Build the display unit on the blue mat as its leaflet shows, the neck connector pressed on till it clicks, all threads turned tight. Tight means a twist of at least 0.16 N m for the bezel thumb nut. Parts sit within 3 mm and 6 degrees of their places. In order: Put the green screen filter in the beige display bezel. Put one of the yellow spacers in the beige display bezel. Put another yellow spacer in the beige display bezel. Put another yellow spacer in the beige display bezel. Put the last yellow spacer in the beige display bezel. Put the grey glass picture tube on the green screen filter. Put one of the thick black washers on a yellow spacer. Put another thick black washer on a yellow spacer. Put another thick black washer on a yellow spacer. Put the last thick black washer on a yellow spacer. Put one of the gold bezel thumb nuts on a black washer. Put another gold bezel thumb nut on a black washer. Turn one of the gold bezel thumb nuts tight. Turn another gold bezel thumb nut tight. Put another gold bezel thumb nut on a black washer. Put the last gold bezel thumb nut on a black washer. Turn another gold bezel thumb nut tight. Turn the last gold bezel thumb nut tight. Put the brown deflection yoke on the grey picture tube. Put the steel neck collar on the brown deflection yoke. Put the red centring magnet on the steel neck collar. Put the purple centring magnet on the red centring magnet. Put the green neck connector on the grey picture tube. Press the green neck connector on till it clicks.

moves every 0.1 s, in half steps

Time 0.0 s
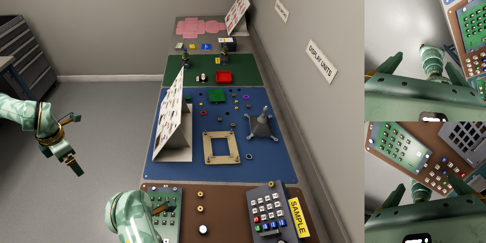C546 R469662290500600500569500428110e495610224 L402647348500600499570499428110e334604373

hold
R500490500500502500500
R500476500500504500500
R502464501500512500500 L498498499
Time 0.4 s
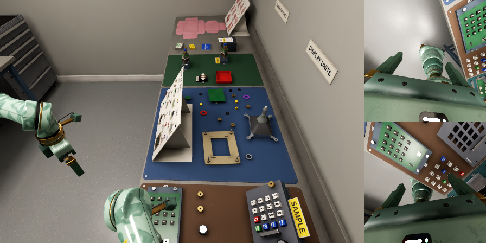C546 R469658290500600500568500426110e495609224 L402647348500600499570499429110e334605373

R506458502500522500500
R511454505500528500500
R516452508500530500500
R518454510501530498500
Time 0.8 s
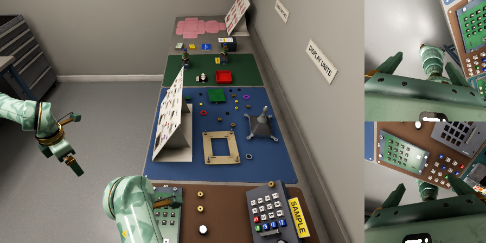C546 R472648292500600500550500414110e494604224 L402647348500600499570499428110e334604373

R518460510501526498500
R518464510500522500500
R518470510500518500500
R514478507500512500500
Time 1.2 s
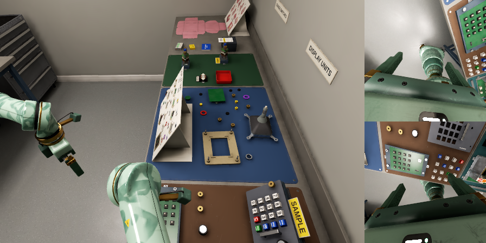C546 R476641294500600500537500407110e493599225 L402647348500600499570499428110e334604373

R511484505
R508488503
hold
hold
R498500499
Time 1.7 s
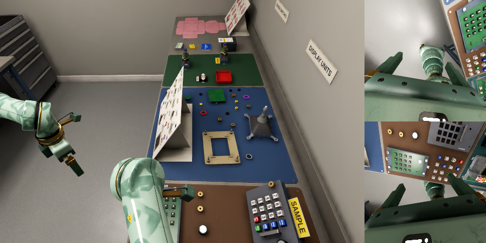C546 R477639295500600500535500406110e492598226 L402647348500600499570499428110e334604373

R498494499 L499494497e498482496
R498478499501500498500e493462493 L499478497e492454490
R497460498e485434490 L497460498e489432485
R496450495e482430490 L495452497e490426483
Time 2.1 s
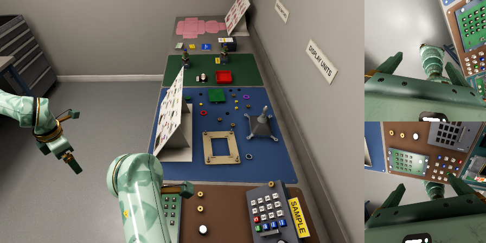C546 R477636295500600500535500406110e490590225 L402643348500600499570499428110e332595372

R498452499e485440494 L498452499e493434486
R502456501e486444495 L502456501e495438487
R502466501e488450497 L502466501e495444489
R500482500e494464498 L500482500e497458493
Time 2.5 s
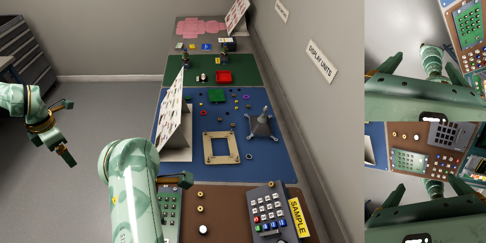C546 R477625295500600500535500406110e487577224 L402633348500600499570499429110e331581368

R500496500e497482501 Le499480497
hold
hold
hold
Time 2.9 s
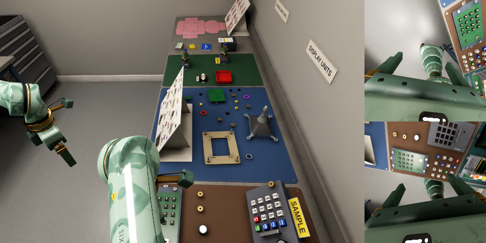C546 R477625295500600500535500406110e487575224 L402633348500600499570499429110e331579368

hold
hold
B501501500
B502502500
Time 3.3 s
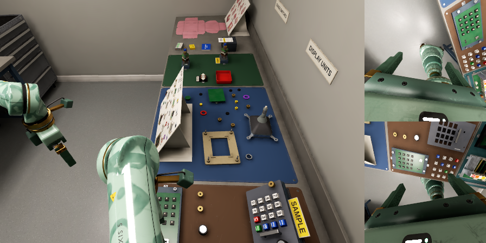C546 R477625295501600500535500406110e487575224 L402632348501600500570499429110e331579368

B504503500
B505503500
B505504500
B506505499
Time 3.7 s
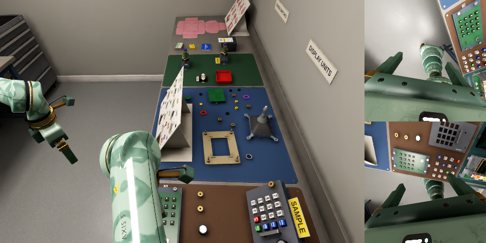C546 R478625297501600500535500406110e487575226 L402632350501600500570499429110e331579371

B508507499
B509507500
B510508500
B511509500
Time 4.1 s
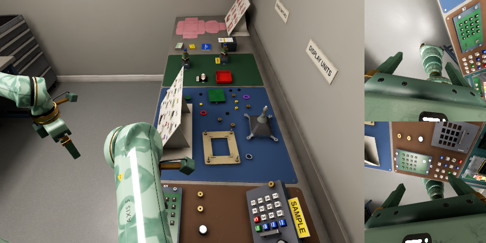C546 R478625302501600500535500406110e488575231 L403632356501600500570499428110e332579376

B512510499
B513510499
B514511499
B515512500
